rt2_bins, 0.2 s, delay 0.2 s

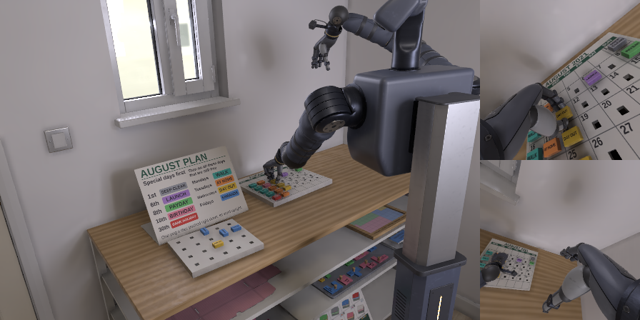R 613 -55 576, 0 0 -100, 100 0 0, 96, tips 15 -12 123, 21 106 124, 4 106 125, -13 107 122, -28 104 102. L 721 130 46, 6 3 -100, -94 -32 -7, 17, tips 15 -31 124, 24 -63 125, 7 -63 125, -10 -43 56, -22 -42 51. Base. Camera -792 726 745, 90 -26 -34, -29 -95 -6

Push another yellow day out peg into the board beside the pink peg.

0 128 128 128 128 128 128 0 128 128 128 128 128 128 128 128 128 128 128 128 128 128 128 128 128 126 128 128 128 250 128 129 128 128 127 128 128 127 128 128 128 128 128 128 128 128 128 128
